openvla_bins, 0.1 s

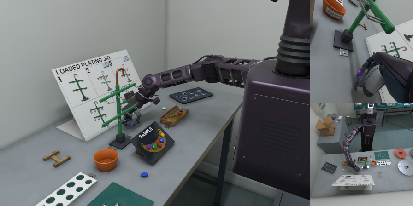R -101 97 1069, -1 91 42, -94 14 -32, 4, tips 15 26 90, 15 49 92, 5 37 55, -8 33 50, -18 33 45. Base. Camera 548, 0 -91 -42

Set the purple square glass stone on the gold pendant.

136 116 127 128 139 134 0 128 128 128 128 128 128 128 128 128 128 128 128 128 128 128 128 128 128
